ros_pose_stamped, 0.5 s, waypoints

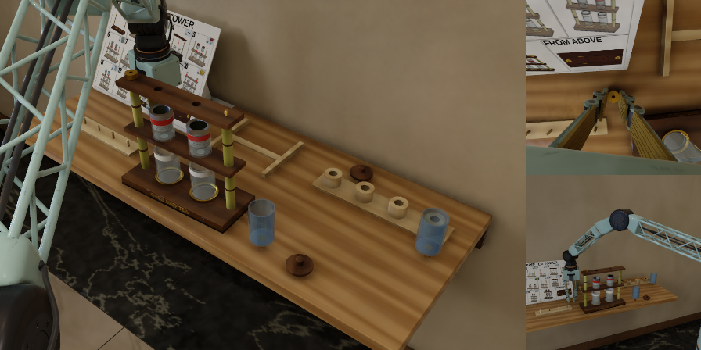R 962 381 27, 0 0 -100, -45 -89 0, 27. Base. Camera -164 -387 957, 72 30 -63, 39 -92 0
pose: {position: {x: 0.9622, y: 0.3808, z: 0.0274}, orientation: {x: 0.973, y: -0.233, z: 0.001, w: 0.001}}
gripper: {position: 0.0269}
base: {forward: 0.0000, left: 0.0000, turn_left: 0.000}

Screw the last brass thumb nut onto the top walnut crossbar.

pose: {position: {x: 0.9462, y: 0.3564, z: 0.2190}, orientation: {x: 0.977, y: -0.212, z: 0.000, w: 0.001}}
gripper: {position: 0.0181}
base: {forward: 0.0001, left: 0.0000, turn_left: 0.000}
